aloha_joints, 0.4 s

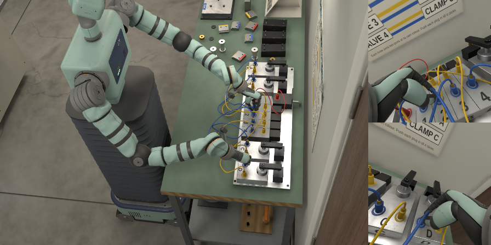R joints 29 22 -11 78 39 -71 60, 585 -237 86, 10 30 -95, 95 -31 0, 0, tips 14 30 104, 14 45 105, 5 37 54. L joints 49 11 -41 61 35 -65 81, 602 24 85, 5 -31 -95, -98 -17 0, 0, tips 14 -29 104, 14 -45 105, 6 -37 55. Torso joints 383. Base. Camera 687 -1132 1615, -20 56 -80, 98 16 -13
[0.854, 0.201, -0.716, 1.057, 0.618, -1.133, 1.420, 0.00, 0.014, -0.029, 0.104, 0.014, -0.045, 0.105, 0.006, -0.037, 0.055, 0.506, 0.380, -0.197, 1.358, 0.684, -1.238, 1.039, 0.00, 0.014, 0.030, 0.104, 0.014, 0.045, 0.105, 0.005, 0.037, 0.054, 0.383, 0.000, 0.000, 0.000]

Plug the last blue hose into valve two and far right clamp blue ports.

[0.852, 0.201, -0.715, 1.059, 0.621, -1.143, 1.421, 0.00, 0.014, -0.036, 0.102, 0.015, -0.039, 0.103, 0.006, -0.037, 0.056, 0.506, 0.380, -0.196, 1.360, 0.685, -1.245, 1.041, 0.00, 0.014, 0.041, 0.101, 0.015, 0.037, 0.102, 0.005, 0.038, 0.053, 0.383, 0.000, 0.000, 0.000]
